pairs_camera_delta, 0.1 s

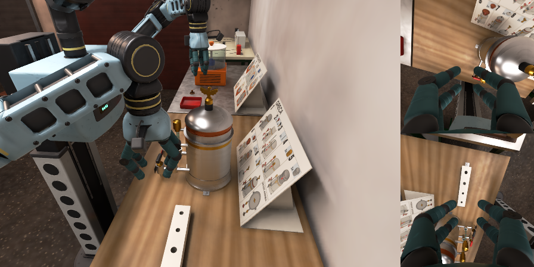R -94 68 453, 1 83 55, -100 5 -5, 36, tips 19 -26 131, 19 26 131, -19 26 131, -19 -26 131. L -4 -239 830, 2 84 54, 21 53 -82, 21, tips 19 19 131, 19 -19 131, -19 -18 131, -19 19 131. Base. Camera 634, -2 -84 -55

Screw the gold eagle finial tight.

R: position x=+0 y=+0 z=+0 rotation rx=-0.1 ry=+0.0 rz=+0.0 grip=+1 thumb thumb_x=+0 thumb_y=+0 thumb_z=+0 index index_x=+0 index_y=+0 index_z=+0 middle middle_x=+0 middle_y=-1 middle_z=-1 ring ring_x=+0 ring_y=+0 ring_z=+0 | L: position x=-12 y=-17 z=+64 rotation rx=+0.4 ry=-9.9 rz=-5.9 index index_x=+0 index_y=+0 index_z=+0 middle middle_x=+0 middle_y=+0 middle_z=+0 ring ring_x=+0 ring_y=+1 ring_z=+0 | base forward=+0 left=+0 turn_left=+0.0
